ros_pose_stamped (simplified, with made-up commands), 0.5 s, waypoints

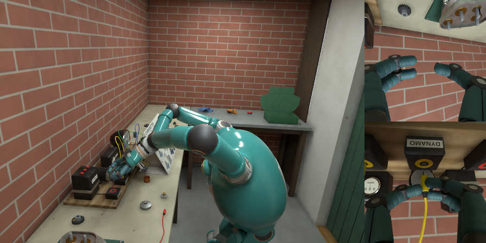R 627 6 91, 74 7 -67, -11 99 -1, 4, tips 0 -13 130, 12 7 130, -12 10 131. L 568 307 240, 74 35 -58, -36 93 10, 26, tips 0 22 130, 12 -21 130, -12 -21 130. Base. Camera 237 1118 752, 6 -95 -31, -100 -7 4
right_pose: {position: {x: 0.6268, y: 0.0063, z: 0.0911}, orientation: {x: -0.053, y: 0.911, z: 0.016, w: 0.408}}
right_gripper: {position: 0.0044}
right_thumb: {thumb_x: 0.0000, thumb_y: -0.0130, thumb_z: 0.1298}
right_index: {index_x: 0.0115, index_y: 0.0075, index_z: 0.1301}
right_middle: {middle_x: -0.0115, middle_y: 0.0097, middle_z: 0.1313}
left_pose: {position: {x: 0.5683, y: 0.3071, z: 0.2400}, orientation: {x: -0.140, y: 0.878, z: 0.126, w: 0.441}}
left_gripper: {position: 0.0260}
left_thumb: {thumb_x: 0.0000, thumb_y: 0.0223, thumb_z: 0.1296}
left_index: {index_x: 0.0115, index_y: -0.0207, index_z: 0.1304}
left_middle: {middle_x: -0.0115, middle_y: -0.0209, middle_z: 0.1304}
base: {forward: 0.0000, left: 0.0000, turn_left: 0.000}

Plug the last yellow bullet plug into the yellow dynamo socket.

right_pose: {position: {x: 0.6268, y: 0.0062, z: 0.0746}, orientation: {x: -0.053, y: 0.911, z: 0.016, w: 0.408}}
right_gripper: {position: 0.0007}
right_thumb: {thumb_x: 0.0000, thumb_y: -0.0114, thumb_z: 0.1288}
right_index: {index_x: 0.0115, index_y: 0.0071, index_z: 0.1301}
right_middle: {middle_x: -0.0115, middle_y: 0.0066, middle_z: 0.1294}
left_pose: {position: {x: 0.5683, y: 0.3067, z: 0.2401}, orientation: {x: -0.140, y: 0.878, z: 0.126, w: 0.441}}
left_thumb: {thumb_x: 0.0000, thumb_y: 0.0224, thumb_z: 0.1295}
left_index: {index_x: 0.0115, index_y: -0.0203, index_z: 0.1304}
left_middle: {middle_x: -0.0115, middle_y: -0.0212, middle_z: 0.1303}
